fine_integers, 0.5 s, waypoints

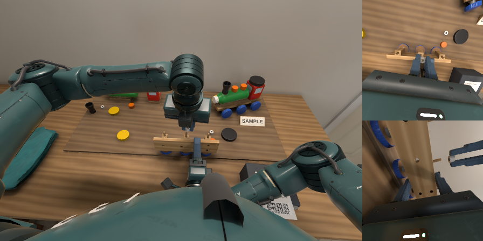R 403 16 61, 99 11 1, -1 0 100, 59. L 418 49 144, 20 -1 -98, 0 -100 1, 13. Base. Head 10 49. Camera 106 14 528, 65 12 -75, 18 -98 0
40307,1615,6125,11506,12863,12994,5905,41808,4923,14440,31186,49,3227,1282,0,0,0,1779,8505

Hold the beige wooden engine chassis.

40302,1617,6140,11513,12853,13006,4944,41859,5321,13499,31186,41,3233,0,-14,25,4,1756,8505
